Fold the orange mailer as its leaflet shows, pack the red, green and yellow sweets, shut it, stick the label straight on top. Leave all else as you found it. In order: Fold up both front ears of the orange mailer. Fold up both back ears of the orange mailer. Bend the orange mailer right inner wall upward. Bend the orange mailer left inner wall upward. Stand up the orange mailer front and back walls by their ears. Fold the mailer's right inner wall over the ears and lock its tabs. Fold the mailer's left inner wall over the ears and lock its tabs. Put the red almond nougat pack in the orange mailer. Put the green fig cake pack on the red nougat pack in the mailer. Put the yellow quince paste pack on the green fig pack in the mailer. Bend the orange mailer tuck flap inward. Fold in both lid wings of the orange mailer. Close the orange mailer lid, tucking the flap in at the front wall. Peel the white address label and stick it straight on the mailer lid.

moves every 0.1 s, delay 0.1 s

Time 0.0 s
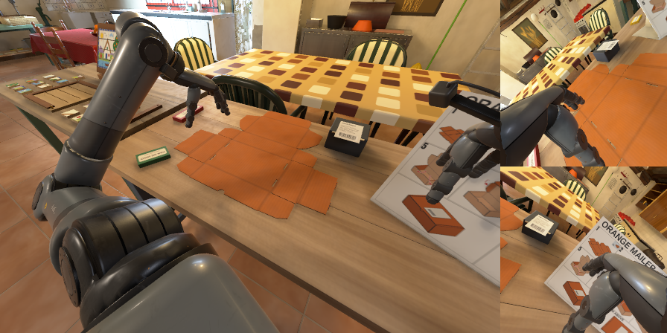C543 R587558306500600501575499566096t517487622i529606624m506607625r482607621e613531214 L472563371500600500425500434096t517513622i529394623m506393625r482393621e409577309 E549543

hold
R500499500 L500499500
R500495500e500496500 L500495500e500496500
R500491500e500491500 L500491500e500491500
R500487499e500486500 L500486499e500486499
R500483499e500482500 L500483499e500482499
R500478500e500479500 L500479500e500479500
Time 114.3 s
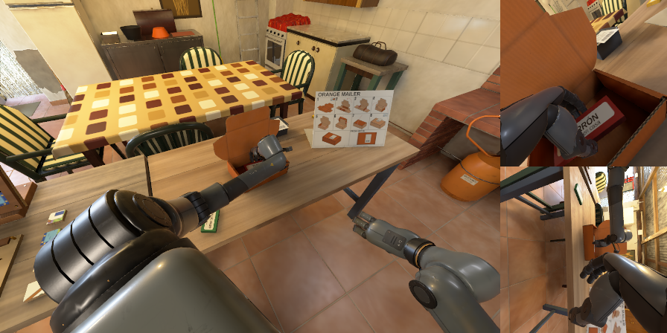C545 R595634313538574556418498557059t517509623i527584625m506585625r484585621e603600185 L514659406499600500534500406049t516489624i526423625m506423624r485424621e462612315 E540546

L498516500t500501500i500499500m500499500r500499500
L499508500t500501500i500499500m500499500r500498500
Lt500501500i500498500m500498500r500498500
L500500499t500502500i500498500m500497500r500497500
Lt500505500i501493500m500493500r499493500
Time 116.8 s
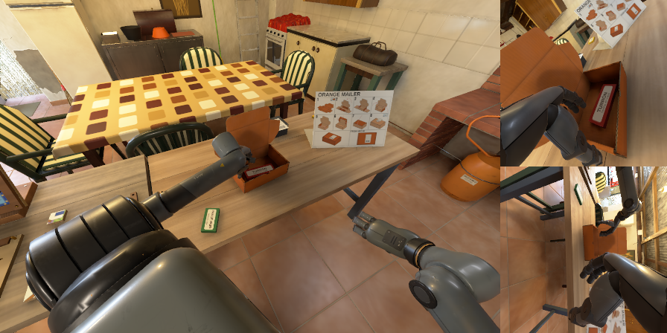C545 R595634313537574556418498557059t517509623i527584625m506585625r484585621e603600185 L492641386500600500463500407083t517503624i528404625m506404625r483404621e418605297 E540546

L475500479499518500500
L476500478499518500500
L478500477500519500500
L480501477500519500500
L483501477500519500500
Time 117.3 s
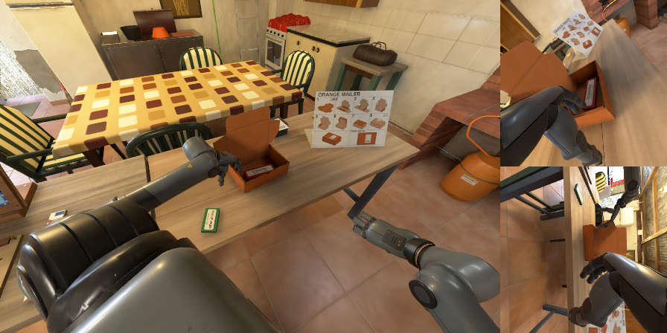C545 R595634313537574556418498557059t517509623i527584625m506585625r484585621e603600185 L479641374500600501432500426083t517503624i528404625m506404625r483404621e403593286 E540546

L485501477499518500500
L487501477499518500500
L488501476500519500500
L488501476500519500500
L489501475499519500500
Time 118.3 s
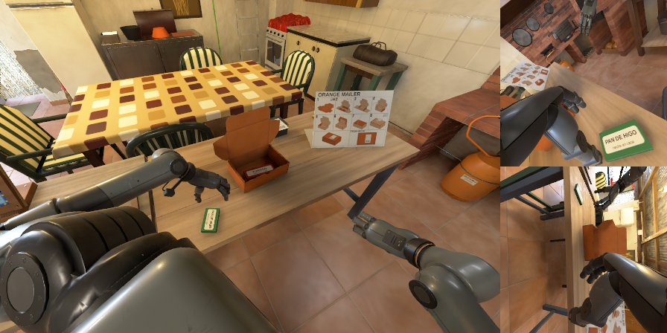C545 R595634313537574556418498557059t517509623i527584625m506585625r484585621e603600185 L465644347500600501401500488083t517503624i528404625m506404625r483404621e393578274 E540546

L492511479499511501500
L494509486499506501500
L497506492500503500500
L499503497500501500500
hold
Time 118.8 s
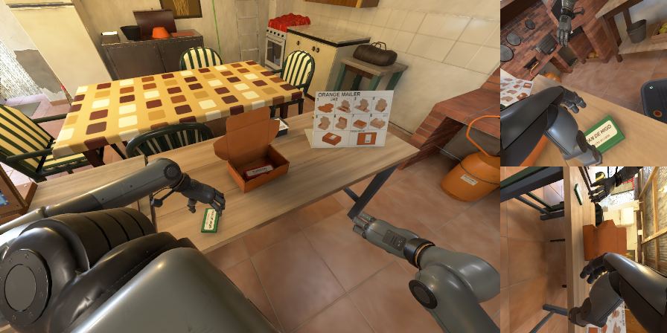C545 R595634313538574556418498557059t517509623i527584625m506585625r484585621e603600185 L462648339500600500400500503083t517503624i528404625m506404625r483404621e392577270 E540546

hold
hold
L500505501
L501512501t500497500i500502500m500502500r500502500
L501522502t500495500i500504500m500505500r500504500
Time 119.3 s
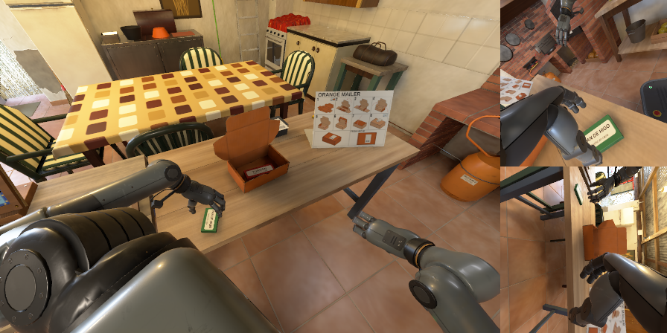C545 R595634313538573556418498557059t517509623i527584625m506585625r484585621e603600185 L462651340500600500400500503082t517502624i528405625m506404625r483404621e393578271 E540546

L501529502500499500500t500495500r500504500
L501529501t500495500i500504500m500505500r500504500
L500525500t500495500i500504500m500505500r500504500
L500518500t500495500i500504500m500505500r500504500
L500511500t500495500i500504500m500505500r500504500
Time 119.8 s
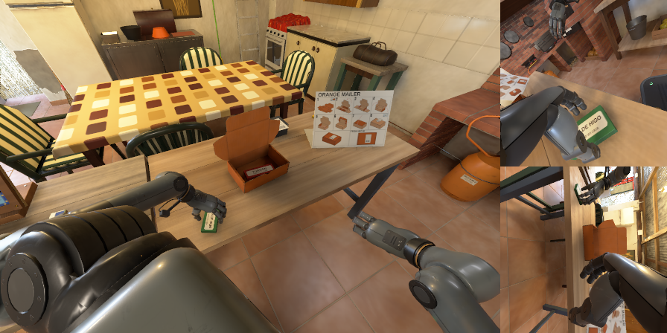C545 R595634313538574556418498557059t517509623i527584625m506585625r484585621e603600185 L463664340500600500400500502066t517494624i527411625m506412625r484410621e395584273 E540546

L500505500t500496500i500504500m500505500r500505500
L500502500t500496500i500504500m500505500r500505500
Lt500496500i500504500m500505500r500505500
Lt500496500i500504500m500505500r500505500
Lt500501500i500505500m500500499r500505500
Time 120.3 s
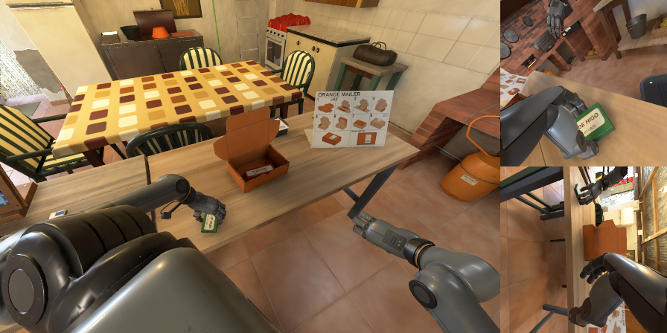C545 R595634313538574556418498557059t517509623i527584625m506585625r484585621e603600185 L463666340500600500400500502056t517490624i527417625m506418625r484418621e396585274 E540546

Li500505500r500505500
Lt499500500i500500499m500501500r500500499
Lt500493500i500501500m500502500r500500499
Lt500487499i500503500m500504500r500501500
Lt501485499i499507500m500504500
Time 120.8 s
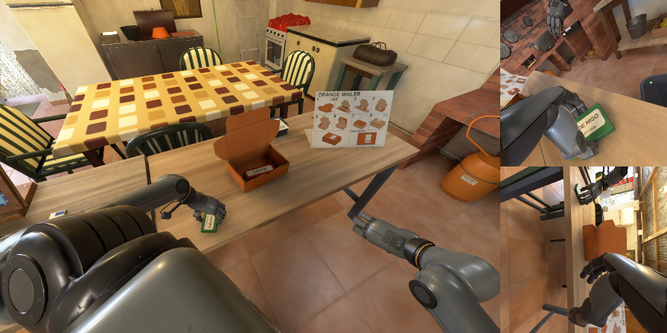C545 R595634313538574556418498557059t517509623i527584625m506585625r484585621e603600185 L463666340500600500400500502054t517490624i527419625m506419624r484419621e396585274 E540546

Lm500505499
L500495500t500486499i499509499m500506499r500503500
L500488499
L500477500500499500500
L500466501500498500500
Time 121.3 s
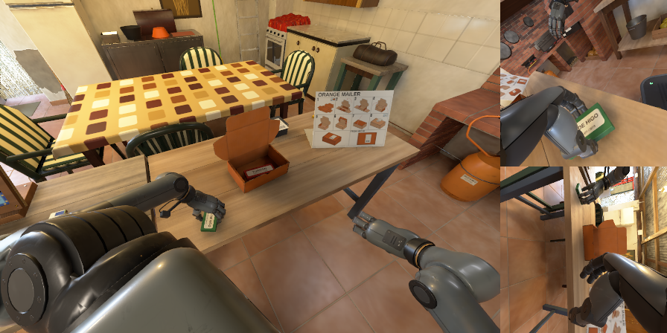C545 R595634313538574556418498557059t517509623i527584625m506585625r484585621e603600185 L462662340500600500400500502052t517489624i527421625m506420624r484420621e395584273 E540546

L504458505500495500500
L510458512499491500500
L518467523499488500500
L526477534500486500500
L531488541500485500500
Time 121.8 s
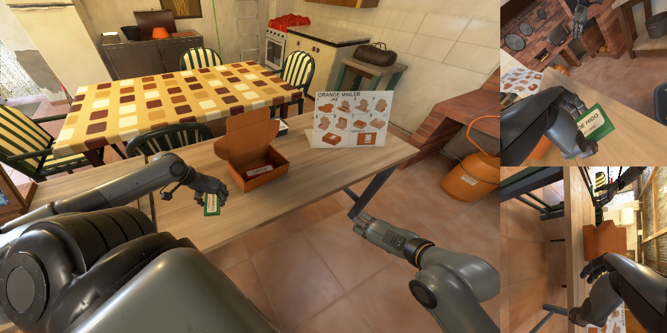C545 R595634313538573557418498557059t517509623i527584625m506585625r484585621e603600185 L470642350500600500401500483052t517489624i526421625m506420624r484420621e394580278 E540546

L534495543500484500500
L535498544500484500500
L534499544500484500500
L534499544501484499500
L535499544501484499500
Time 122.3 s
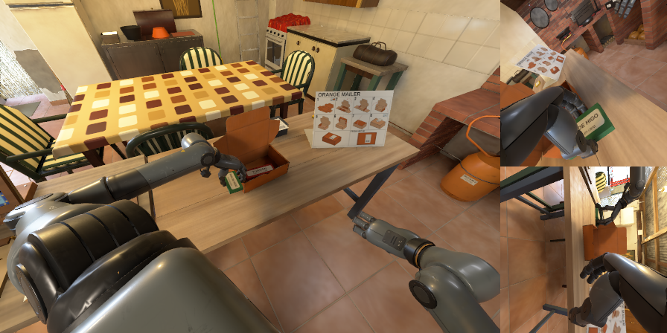C545 R595634313538574556418499557059t517509623i527584625m506585625r484585621e603600185 L488640374500600499411499455052t517489624i526421625m506420624r484420621e405587300 E540546

L535500544501484500500
L535501544501484500500
L535503544501485500500
L533507541501485500500
L528518535501486500500
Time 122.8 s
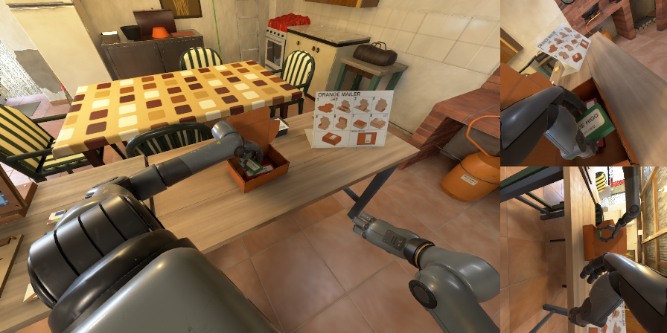C545 R595634313538574556418499557059t517509623i527584625m506585625r484585621e603600185 L507641397500600499428500430052t517489624i526421625m506420624r484420621e426595317 E540546

L522529527501489500500
L514535516501493500500
L507536507501496500500t501490499i500505499m500504499
L502530501t500497500i500502500m500501500r500501500
L500520499t500501500i500499500m500499500r500499500
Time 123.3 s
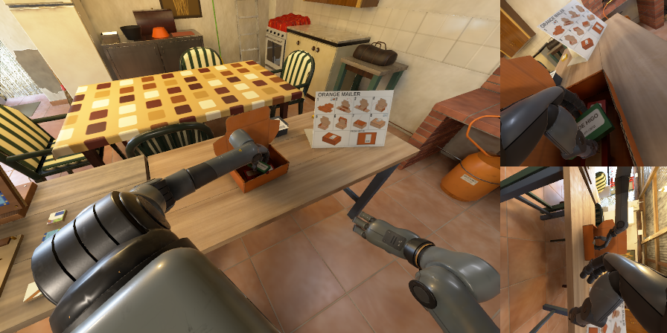C545 R595634313538574556418498557059t517509623i527584625m506585625r484585621e603600185 L513657406500600500438500422053t517489624i527421624m506420624r484420621e439602319 E540546

L500511499t500501500i500499500m500498500r500498500
L500506499t500501500i500498500m500498500r500497500
Lt500502500i500498500m500497500r500497500
Lt500505500i501493500m500494500r499494500
Lt500508500i501490500m500491500r499491500
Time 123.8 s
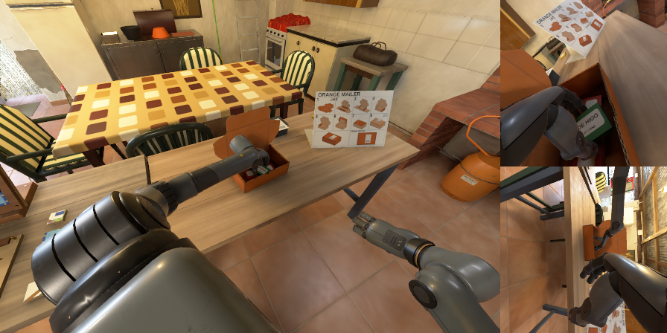C545 R595634313538574556418498557059t517509623i527584625m506585625r484585621e603600185 L513661406500600500438500422061t516493624i527416625m506416625r484416621e440603319 E540546

Lt500505500i501492500
L500500500
hold
L500498500
L500489499
L501477498t500503500i500497500m500497500r500497500
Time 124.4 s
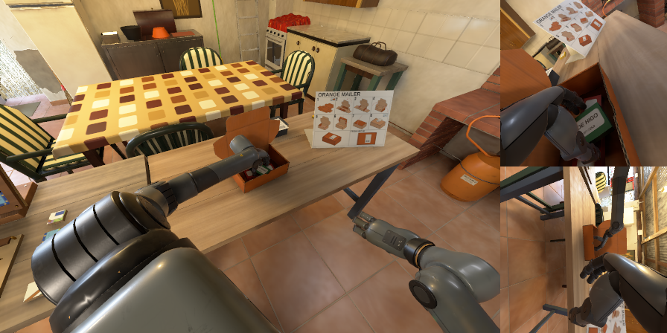C545 R595634313538574556418498557059t517509623i527584625m506585625r484585621e603600185 L513660406500600500437500422073t516498624i528409625m506409625r483409621e439603319 E540546

L503463494t500504500i500496500m500496500r500496500
L506455490
L508457487m500498500
L509465487
L506479492
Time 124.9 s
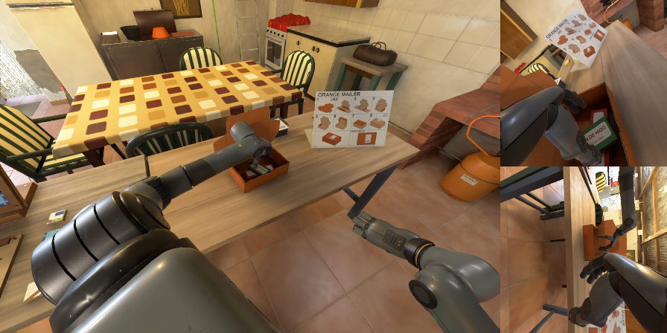C545 R595634313538573556418498557059t517509623i527584625m506585625r484585621e603600185 L516640401500600500438501422081t516502624i528405625m506405625r483405621e435599321 E540546

L502492497
L500499499499500500500
hold
hold
L500499500
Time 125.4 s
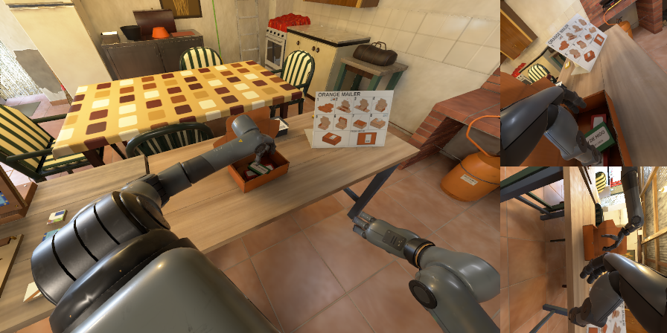C545 R595634313538574556418498557059t517509623i527584625m506585625r484585621e603600185 L517636400500600500438500422081t516502624i528405625m506405625r483405621e435598321 E540546

L500493498500498500500
L499479493499494501500e495495502
L496462487499488501500e492491503
L492446482500483501500e491490503
L488440477502480500500e491490503
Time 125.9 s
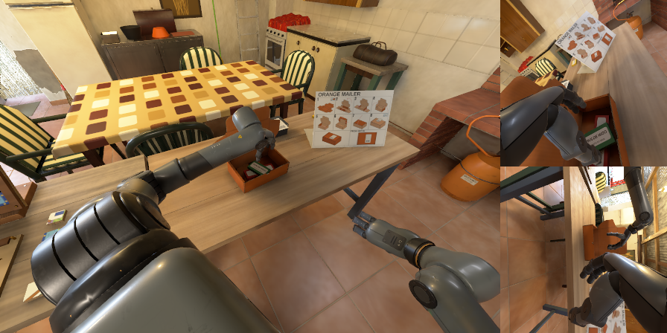C545 R595634313538574556418498557059t517509623i527584625m506585625r484585621e603600185 L516621394500600499451499413081t516502624i528405625m506405625r483405621e432595322 E540546

L486442476503479499500e491490502
L487452478504482499500e494491502
L490469485503488499500e496494502
L495487494501494500500
L499497499
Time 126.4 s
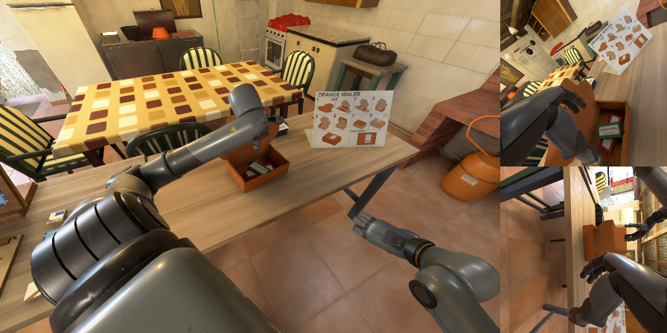C545 R595634313538574556418498557059t517509623i527584625m506585625r484585621e603600185 L510600386501600506477506403081t516502624i528405625m506405625r483405621e429592323 E540546

hold
hold
hold
L500499500e509512496
Le520526492
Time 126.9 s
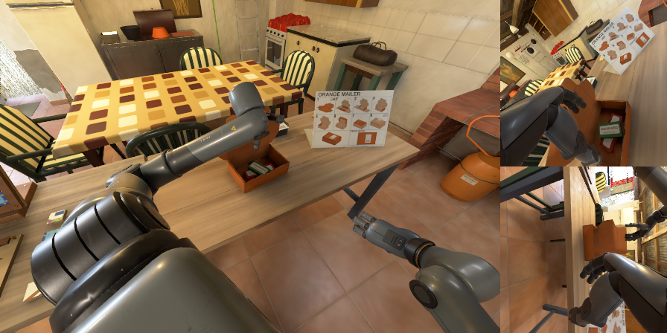C545 R595634313538573556418498557059t517509623i527584625m506585625r484585621e603600185 L510600386501600505477505403081t516502624i528405625m506405625r483405621e431594322 E540546

Le527531489
L500500501500500500500e530530488
Le532527488
L500499500e534524488
Le535521487
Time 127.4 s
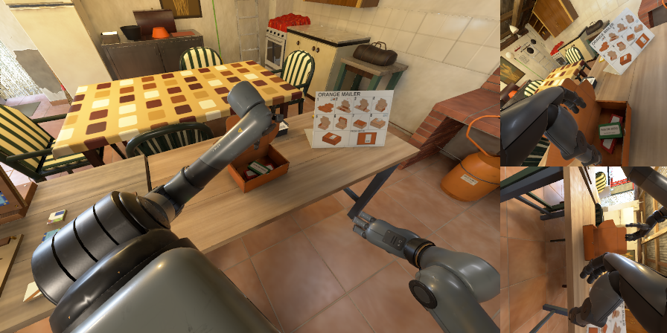C545 R595634313538574556418498557059t517509623i527584625m506585625r484585621e603600185 L510599386502600505477505403081t516502624i528405625m506405625r483405621e447609316 E540546

L500500500e535518486
Le536515486
L500499500501499500500e537512486
L500499500e528508489
Le512503495
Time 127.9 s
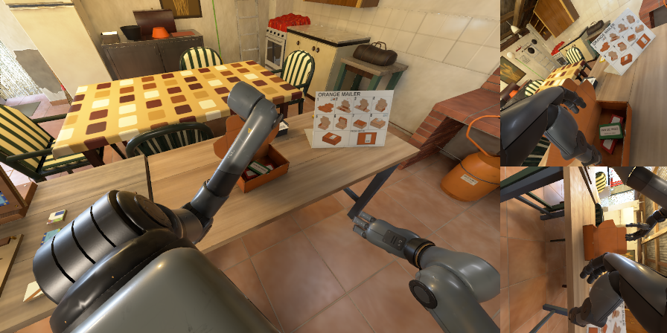C545 R595634313538574556418498557059t517509623i527584625m506585625r484585621e603600185 L510600385502600505477505403081t516502624i528405625m506405625r483405621e463616310 E540546

L499500500500500501500
hold
hold
hold
B503500497
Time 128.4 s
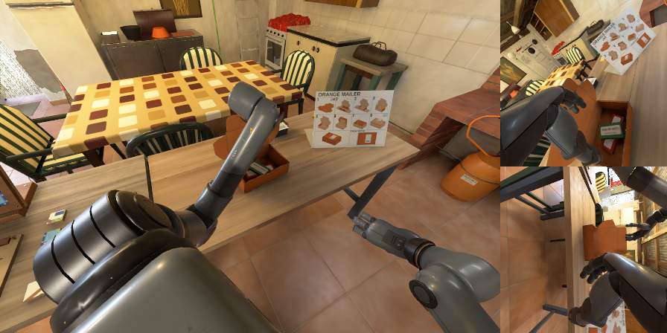C545 R595634313538574556418498557059t517509623i527584625m506585625r484585621e603600185 L510600385501600505477505403081t516502624i528405625m506405625r483405621e466616309 E540546

B510500491
B519500482
B529499473
R503502502 L505502503 B538499464
B545498458
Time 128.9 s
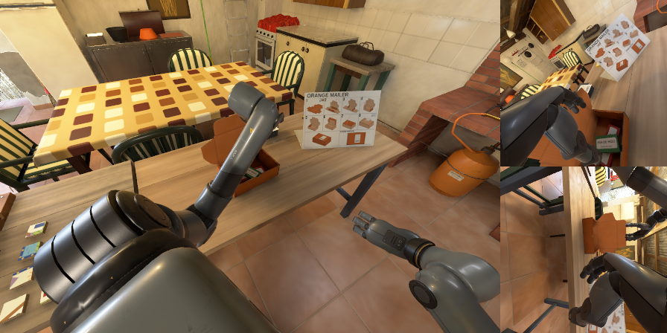C545 R596633313538573556418499557059t517509623i527584625m506585625r484585621e604600185 L510600386501600505477505403081t516502624i528405625m506405625r483405621e467616309 E540546

R503501500 B551498454
B557497449
B562496445
B566496441
B568496442
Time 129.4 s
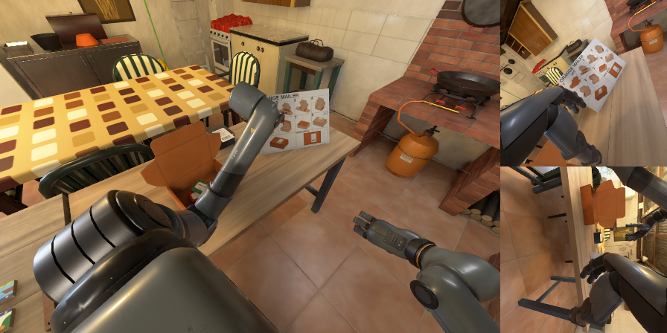C545 R596633312538573556418499557059t517509623i527584625m506585625r484585621e604600185 L511600386501600505477505403081t516502624i528405625m506405625r483405621e467616309 E540546

L502500499 B569496442
R500500499 B569495441
B567495442
B564496446
L500499499 B560496452
